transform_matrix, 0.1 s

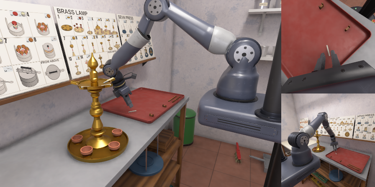R 549 41 52, -21 -36 -91, -86 51 -1, 21. Base. Camera 1 829 427, 49 -81 -31, -85 -52 0
matrix: -0.468 -0.859 -0.208 0.549 -0.779 0.512 -0.363 0.041 0.418 -0.007 -0.908 0.052; gripper: 0.021
base: 0.000 0.000 0.000

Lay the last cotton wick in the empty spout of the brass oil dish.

matrix: -0.474 -0.854 -0.212 0.540 -0.775 0.519 -0.361 0.024 0.418 -0.007 -0.908 0.038; gripper: 0.018
